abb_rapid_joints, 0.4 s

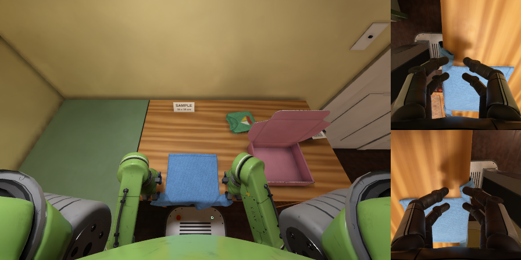R joints -17 -55 46 125 113 156 -49, 233 -152 81, 0 0 -100, -100 1 0, 25, tips 18 -21 146, 18 21 146, -18 21 147, -18 -21 146. L joints -8 -57 46 126 65 -154 -107, 232 175 82, 0 0 -100, 100 0 0, 26, tips 18 21 146, 18 -21 147, -18 -21 147, -18 21 147. Torso joints 715. Base. Head 0 57. Camera 98 0 748, 54 0 -84, 0 -100 0
T_ROB_R: MoveAbsJ [-16.8,-55.2,45.9,124.7,113.3,155.5,-49.5], vmax, fine, tool0;
T_ROB_R: g_MoveTo 25.3;
T_ROB_R: Set_thumb [18.3,-20.6,146.5];
T_ROB_R: Set_index [18.4,20.6,146.3];
T_ROB_R: Set_middle [-18.4,21.3,146.7];
T_ROB_R: Set_ring [-18.4,-21.1,146.3];
T_ROB_L: MoveAbsJ [-8.0,-56.6,45.8,125.8,65.4,-153.9,-106.7], vmax, fine, tool0;
T_ROB_L: g_MoveTo 26.3;
T_ROB_L: Set_thumb [18.1,20.9,146.4];
T_ROB_L: Set_index [18.4,-21.4,146.7];
T_ROB_L: Set_middle [-18.4,-21.3,146.6];
T_ROB_L: Set_ring [-18.4,21.3,146.5];
Set_torso [715.0];
Set_base [0.0,0.0,0.0];
Set_head [0.0,57.2];

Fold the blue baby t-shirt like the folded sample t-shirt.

T_ROB_R: MoveAbsJ [-17.6,-46.9,54.5,108.3,112.3,156.6,-49.6], vmax, fine, tool0;
T_ROB_R: g_MoveTo 25.2;
T_ROB_R: Set_thumb [18.2,-20.7,146.5];
T_ROB_R: Set_index [18.4,20.9,146.4];
T_ROB_R: Set_middle [-18.4,21.8,146.9];
T_ROB_R: Set_ring [-18.4,-21.6,146.1];
T_ROB_L: MoveAbsJ [-11.3,-48.2,54.1,109.9,67.4,-156.2,-101.4], vmax, fine, tool0;
T_ROB_L: g_MoveTo 26.6;
T_ROB_L: Set_thumb [18.0,20.8,146.4];
T_ROB_L: Set_index [18.4,-21.3,146.8];
T_ROB_L: Set_middle [-18.4,-21.7,146.8];
T_ROB_L: Set_ring [-18.4,21.6,146.7];
Set_torso [725.7];
Set_head [0.1,57.2];
